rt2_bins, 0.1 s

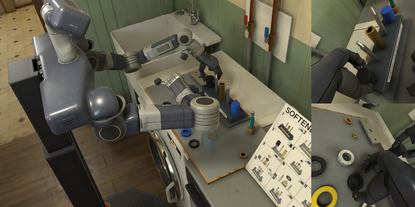R 470 78 897, 0 0 -100, 77 64 0, 51, tips 15 14 125, 24 80 125, 6 80 125, -10 40 66, -21 39 59. L 614 111 959, 0 1 -100, -70 71 1, 34, tips 17 -22 125, 24 -71 126, 6 -72 125, -9 -40 61, -21 -40 55. Base. Camera 44 -940 1839, 20 74 -64, 92 -37 -15

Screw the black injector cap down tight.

0 128 128 128 128 128 128 118 128 128 128 128 128 128 128 128 128 128 128 128 128 128 128 128 128 128 127 128 119 163 128 131 128 128 127 128 128 126 128 128 128 128 128 128 128 128 128 128
